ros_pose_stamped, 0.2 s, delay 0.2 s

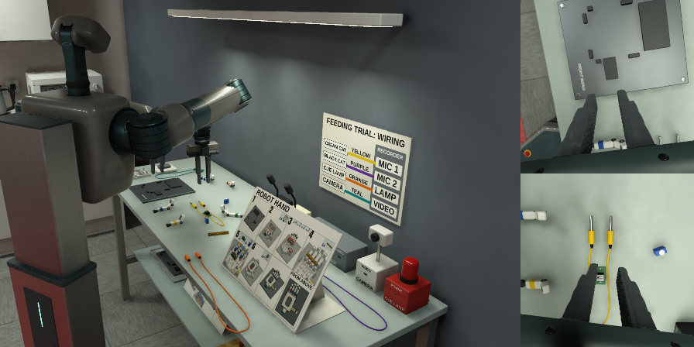R 654 -6 934, -3 -3 -100, 78 -62 0, 28. L 638 236 945, 9 16 -98, 86 -51 0, 30. Base. Camera -859 -1070 1638, 83 43 -34, 47 -88 1
right_pose: {position: {x: 0.6544, y: -0.0057, z: 0.9339}, orientation: {x: 0.900, y: 0.436, z: -0.018, w: 0.006}}
right_gripper: {position: 0.0277}
left_pose: {position: {x: 0.6384, y: 0.2359, z: 0.9451}, orientation: {x: -0.866, y: -0.491, z: -0.082, w: 0.049}}
left_gripper: {position: 0.0303}
base: {forward: 0.0000, left: 0.0000, turn_left: 0.000}

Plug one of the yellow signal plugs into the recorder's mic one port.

right_pose: {position: {x: 0.6752, y: 0.0153, z: 0.8915}, orientation: {x: 0.877, y: 0.481, z: -0.015, w: 0.006}}
right_gripper: {position: 0.0279}
left_pose: {position: {x: 0.6393, y: 0.2358, z: 0.9435}, orientation: {x: -0.865, y: -0.492, z: -0.084, w: 0.047}}
base: {forward: 0.0001, left: 0.0002, turn_left: 0.000}
